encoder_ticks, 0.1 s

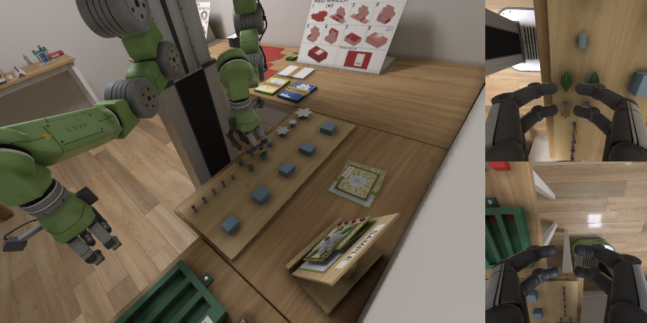R joints 56 -27 95 42 121 149 -117, 300 -515 910, 0 4 -100, -100 -1 0, 22, tips 18 -19 131, 18 19 130, -18 19 131, -18 -19 130. L joints -52 -24 54 88 71 -159 -57, 286 -75 844, 0 -3 -100, 100 1 0, 22, tips 19 19 131, 18 -19 131, -18 -19 131, -18 19 130. Torso joints 676. Base. Camera 731 -429 1312, -60 43 -67, 70 69 -18
2686,1746,3134,2530,3420,3738,722,22,18,-19,131,18,19,130,-18,19,131,-18,-19,130,1456,1775,2665,3052,2857,238,1396,22,19,19,131,18,-19,131,-18,-19,131,-18,19,130,676,0,0,2048

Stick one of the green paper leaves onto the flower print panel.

2686,1746,3134,2531,3420,3738,722,22,18,-20,131,18,19,130,-18,19,130,-18,-19,130,1458,1768,2653,3044,2783,321,1320,22,19,19,131,18,-19,131,-18,-20,131,-18,18,130,676,0,0,2048
